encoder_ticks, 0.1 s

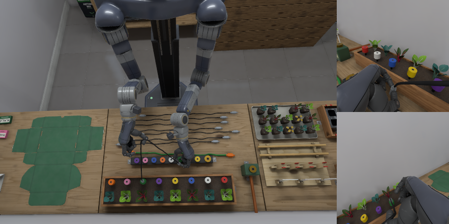R joints -24 33 14 109 -15 -83 61, 588 -106 289, 51 51 -69, 72 -69 3, 27, tips 17 18 106, 16 76 108, 6 44 74, -10 40 66, -21 39 60. L joints -16 20 -8 78 -33 -51 100, 626 56 77, 55 -43 -71, -65 -76 -5, 3, tips 18 -33 106, 18 -58 108, 7 -45 63, -11 -43 56, -22 -42 51. Torso joints 658. Base. Camera 761 57 1143, -37 -4 -93, 2 100 -5
1776,2424,2205,3283,1876,1109,2742,27,17,18,106,16,76,108,6,44,74,-10,40,66,-21,39,60,1861,2272,1952,2939,1673,1466,3185,3,18,-33,106,18,-58,108,7,-45,63,-11,-43,56,-22,-42,51,658,0,0,2048

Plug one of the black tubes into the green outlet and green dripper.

1833,2363,2226,3383,1974,1048,2604,28,17,13,104,16,76,108,6,44,74,-10,40,66,-21,39,60,1860,2267,1953,2948,1674,1460,3185,0,18,-38,103,19,-51,104,7,-45,63,-11,-44,55,-22,-42,51,659,0,0,2048
